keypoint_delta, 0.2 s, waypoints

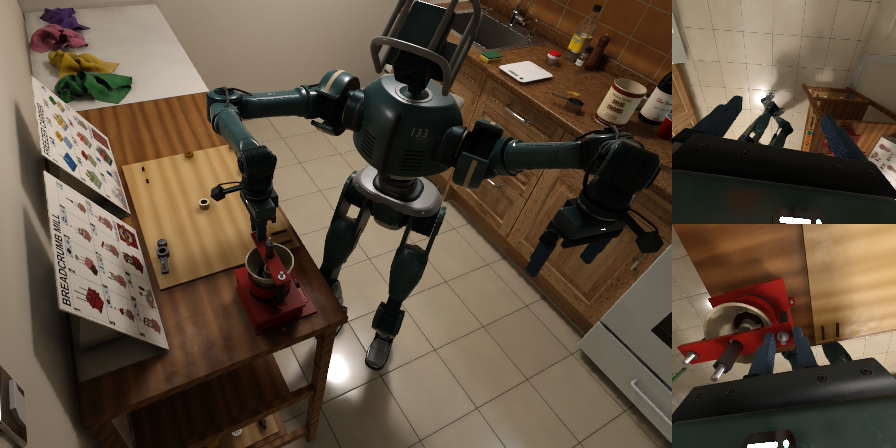R -107 785 742, 0 100 0, -47 0 88, 26. L 454 556 503, 0 100 0, -95 0 -32, 110. Base. Camera 989, 7 71 71, 99 -10 0

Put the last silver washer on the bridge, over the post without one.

R500498499502499496498499504 L500500500 B500500500
